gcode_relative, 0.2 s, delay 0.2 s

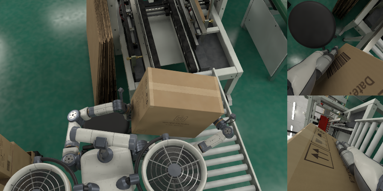R 277 -573 898, 57 81 16, 78 -48 -40, 29, tips 52 105 74, 27 144 96, 4 155 101, -18 146 96, -40 123 84. L 354 -221 791, -3 -86 -51, -27 -48 83, 0, tips 63 -96 79, 23 -81 105, 5 -84 111, -13 -79 106, -32 -69 91. Camera -412 -123 2335, 49 -8 -87, -18 -98 -1

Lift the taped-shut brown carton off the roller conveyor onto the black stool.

T1 G91 G1 X7.3 Y6.6 Z2.2 A0.0 B0.0 C0.0 S29.2
T1 M100 (index) 0.2 0.6 -1.2
T1 M100 (middle) 0.2 -2.0 1.5
T1 M100 (ring) 0.1 -2.1 0.9
T2 G91 G1 X5.9 Y6.7 Z2.1
T2 M100 (index) -0.5 0.6 1.1
